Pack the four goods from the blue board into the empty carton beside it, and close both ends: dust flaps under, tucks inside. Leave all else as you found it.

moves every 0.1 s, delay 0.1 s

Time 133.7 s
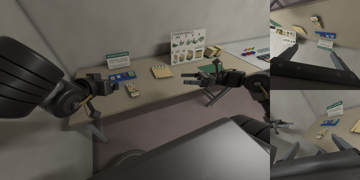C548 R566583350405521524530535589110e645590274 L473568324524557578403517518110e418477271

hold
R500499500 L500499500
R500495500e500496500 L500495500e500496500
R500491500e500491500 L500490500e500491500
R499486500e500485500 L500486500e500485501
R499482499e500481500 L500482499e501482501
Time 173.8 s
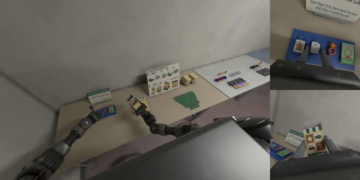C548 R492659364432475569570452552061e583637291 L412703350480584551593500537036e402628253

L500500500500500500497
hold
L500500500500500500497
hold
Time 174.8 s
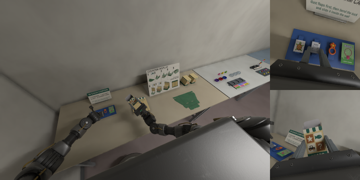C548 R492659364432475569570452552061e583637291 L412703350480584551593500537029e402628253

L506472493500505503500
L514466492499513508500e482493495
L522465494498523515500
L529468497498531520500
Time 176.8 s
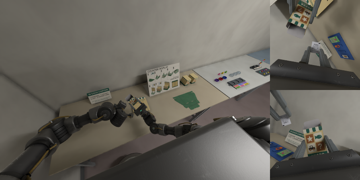C548 R492659364432475569570452552061e583637291 L470647347482560578438555444029e410608283

L535483528500505506500
L525489523
L515494514500500500500
R499500499 L507496507
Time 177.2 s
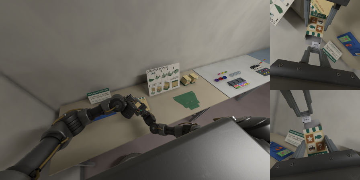C548 R492659363432475569571452552061e583637291 L482641357482559579429548448029e424604290

hold
hold
hold
hold
hold
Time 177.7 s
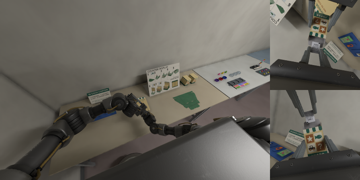C548 R492659364432475569570452552061e583637291 L483640358482558579430548448029e426602292

hold
L504508502
L507516505
L510520507
L509519506499500500500
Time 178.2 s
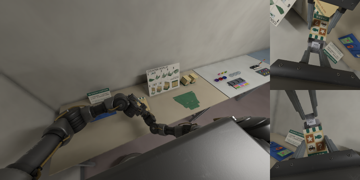C548 R492659364432475569570452552061e583637291 L485643359481558579430548448029e428599294

L506512502
hold
L500500499
hold
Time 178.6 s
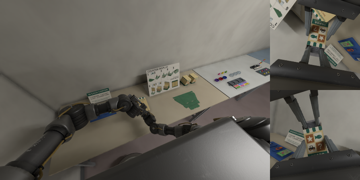C548 R492659364432475569570452552061e583637291 L487648360481559579430548448029e430596296

hold
L500500500500500500510
L500500500500500500505
hold
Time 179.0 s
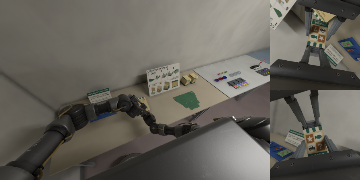C548 R492659364432475569570452552061e583637291 L487648360481559579430548448029e430596296

hold
L501496495
L502489486
L498486480500497496500
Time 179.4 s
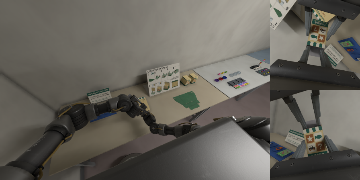C548 R492659364432475569570452552061e583637291 L487648360481559579430548448034e430597295

L490489479501491489500
L480499484501483480500
L471511491501477473500
L466519497502473469500
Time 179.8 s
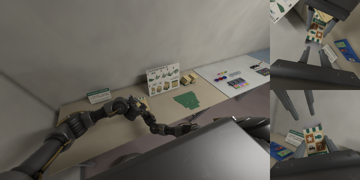C548 R492659364432475569570452552061e583637291 L483645352481562576448560439034e423610286

L465521500502471468500
L466522499502470468500
L465522498502469468500
L466521498503469469500
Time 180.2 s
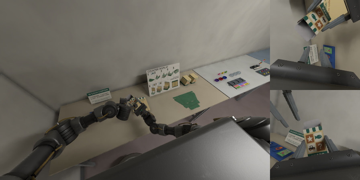C548 R492660363432475569570452552061e583637291 L471652351480567571498572431034e414612281

L465521499502469470500
L465522499502468470500
L465522499502467471500
L466522499503466472500
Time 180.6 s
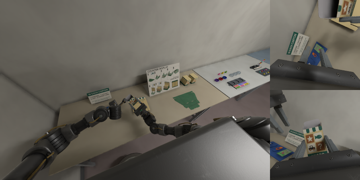C548 R492659364432475569570452552061e583637291 L457661351480573565555564445034e406617271

L466522499503466473500
L466521498503466474500
L465521498503465475500
L465522499503464475500e507517476
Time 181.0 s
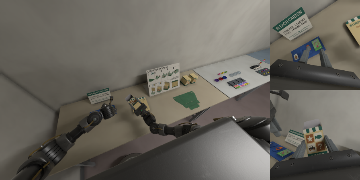C548 R492659364432475569570452552061e583637291 L444669350479578559591537483034e404625260

L466523499502464476500e511515479
L470529502502470480500e512512486
L478539506502480487500
L487540509501490494500
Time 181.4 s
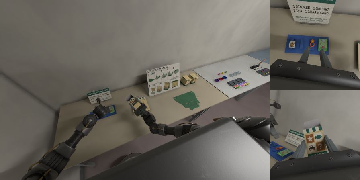C548 R492659364432475569570452552061e583637291 L430679350480583551595505530034e408631252

L494532508
L498518506
L500509503500500501500
hold
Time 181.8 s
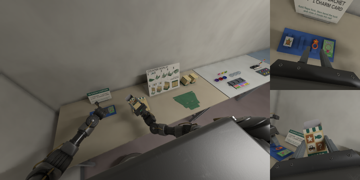C548 R492659363432475569570452552061e583637291 L427692352480584550592500538034e411631253

hold
hold
hold
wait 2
L499508504500501500504
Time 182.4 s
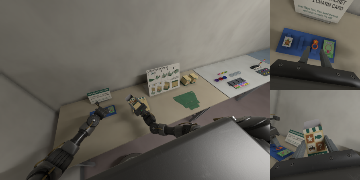C548 R492659364432475569570452552061e583637291 L427693353479584550592500539034e411631254

L497515508
L496518511500501500500
L496517511500501500500
L497514509
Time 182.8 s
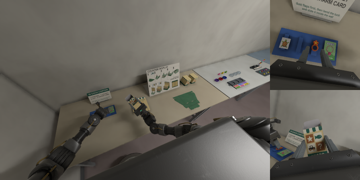C548 R492659364432475569570452552061e583637291 L426697355479584550593500538038e413630257

L497511506
L499506504
L500503502
L500501501
